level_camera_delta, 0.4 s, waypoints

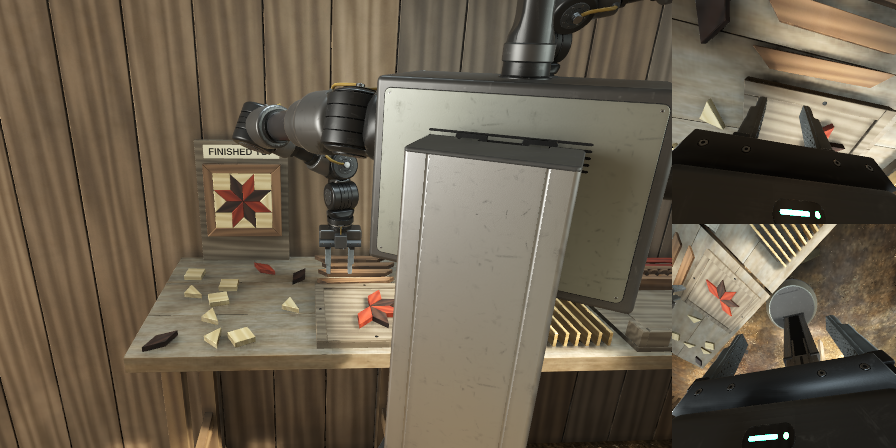R 368 201 925, 0 100 0, 89 0 -46, 110. L 20 579 1203, 0 100 0, 100 0 4, 47. Base. Camera 654, 1 35 94, 100 -2 0

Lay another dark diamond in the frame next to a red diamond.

R501500500 L384522588501501500500 B500500500
